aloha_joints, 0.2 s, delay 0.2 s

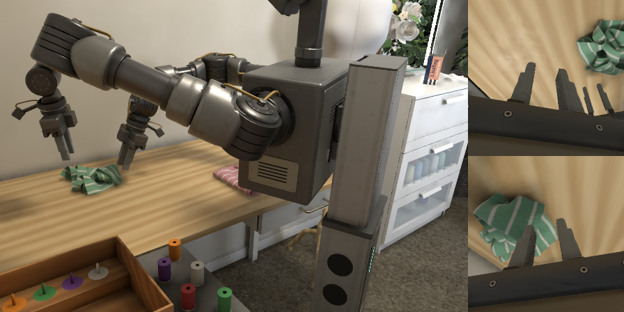R joints 90 3 -95 70 -63 -2 88, 621 46 860, 19 32 -93, -93 37 -7, 30. L joints 114 24 -122 73 -71 35 -7, 616 253 971, -5 -14 -99, 57 -82 9, 30. Torso joints 665. Base. Camera -245 910 1392, 43 -82 -39, -88 -48 4
[1.998, 0.414, -2.135, 1.274, -1.236, 0.618, -0.118, 0.27, 1.565, 0.049, -1.663, 1.226, -1.103, -0.034, 1.544, 0.27, 0.665, 0.000, 0.000, 0.000]

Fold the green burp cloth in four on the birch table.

[1.995, 0.423, -2.138, 1.247, -1.250, 0.650, -0.118, 0.27, 1.526, 0.021, -1.638, 1.142, -1.109, -0.050, 1.657, 0.27, 0.665, 0.000, 0.000, 0.000]
